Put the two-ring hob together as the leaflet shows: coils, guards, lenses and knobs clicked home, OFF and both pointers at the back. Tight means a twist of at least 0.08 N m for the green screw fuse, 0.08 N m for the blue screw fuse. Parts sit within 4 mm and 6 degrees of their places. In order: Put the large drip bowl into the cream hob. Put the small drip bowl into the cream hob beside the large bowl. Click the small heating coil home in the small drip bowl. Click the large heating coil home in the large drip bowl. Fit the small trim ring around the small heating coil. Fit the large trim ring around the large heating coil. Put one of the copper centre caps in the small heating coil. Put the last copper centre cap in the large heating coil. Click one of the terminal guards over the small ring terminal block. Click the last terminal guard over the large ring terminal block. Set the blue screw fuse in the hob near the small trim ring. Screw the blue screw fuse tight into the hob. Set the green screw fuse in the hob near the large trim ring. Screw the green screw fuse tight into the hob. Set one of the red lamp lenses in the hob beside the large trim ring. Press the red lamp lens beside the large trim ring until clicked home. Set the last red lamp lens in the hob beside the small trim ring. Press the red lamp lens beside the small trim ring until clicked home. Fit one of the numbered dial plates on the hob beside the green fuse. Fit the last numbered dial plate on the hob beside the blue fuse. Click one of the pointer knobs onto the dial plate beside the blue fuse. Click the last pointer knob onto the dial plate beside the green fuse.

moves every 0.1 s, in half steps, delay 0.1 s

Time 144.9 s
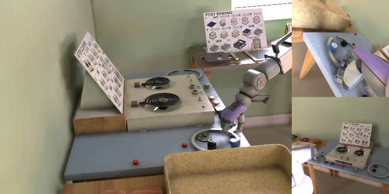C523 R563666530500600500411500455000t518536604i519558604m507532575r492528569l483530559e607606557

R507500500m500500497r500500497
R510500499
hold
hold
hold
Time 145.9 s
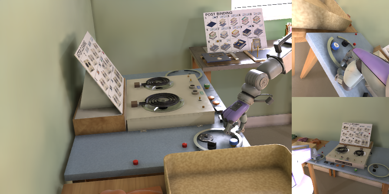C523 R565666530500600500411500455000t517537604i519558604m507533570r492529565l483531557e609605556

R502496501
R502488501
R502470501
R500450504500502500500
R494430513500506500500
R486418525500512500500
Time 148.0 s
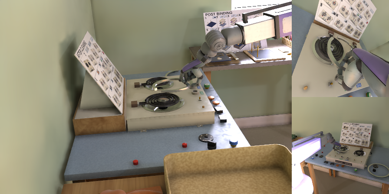C523 R529634586503600496415505552000t518537604i519558604m507533570r492529565l483531557e580579580

R445496588501546498500
R445496588501546498500
R447496589500544496500
R447500589500544496500
R449508586502542497500
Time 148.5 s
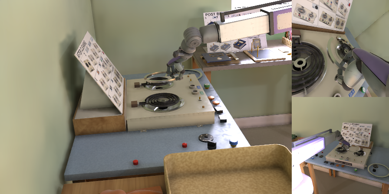C523 R515633608505600493442508581000t518537604i519558604m507533570r492529565l483531557e559578591

R458522568502534497500
R469532551501526498500
R484532528502516501500
R497526512502506501500
R501514503
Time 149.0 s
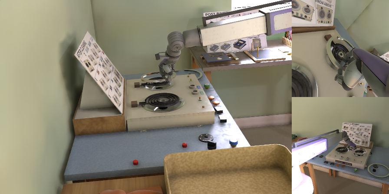C523 R506640621505600493463508592000t518537604i519558604m507533570r492529565l483531557e543583601

hold
hold
hold
hold
hold
R504496500
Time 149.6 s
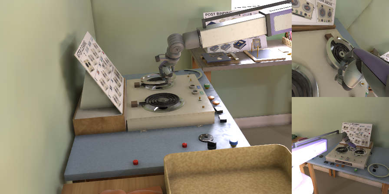C523 R506641621505600493462508592000t518537604i519558604m507533570r492529565l483531557e543585601

hold
hold
hold
R503502499502498501500
R503508499503496502500
R503516499
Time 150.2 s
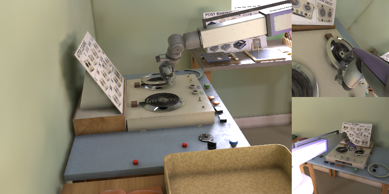C523 R506642621505600494462507592000t518537604i519558604m507533570r492529565l483531557e543585601

R503520499502496501500
R502518501
R502514501
R502508501
R502504501
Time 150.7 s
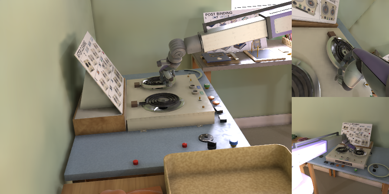C523 R506647621504600495459506591000t518537604i519558604m507533570r492529565l483531557e544590600

R503500502
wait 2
R502498501
hold
Rt500502499i500496498
R502496501t499500500i500501500r500500501
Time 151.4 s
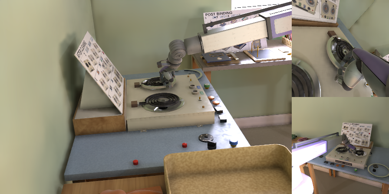C523 R506647621504600495459506591000t518537604i519558604m507533570r492529565l483531557e544591600

R502494501t500499500r500500501
Rr500500499
R502494501t500498500i500501500r500500499
Rt500497500i499503501m500500504r500500503l500500502
R502490501t500495500i499505501m500502509r499500505l499500508
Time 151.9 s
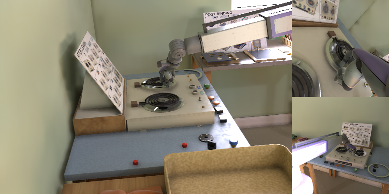C523 R506647621504600495459506591000t517535604i519560604m507533570r493528565l484531557e544590600

R502482501t500497500r499502509l499500506
R504474500t500498500m500501506l499501509
R504468500501500498500m499500507r499502505l500501507
R502474501m499501506r500501504l500502507
R499484502m500501505r500501503l500501502
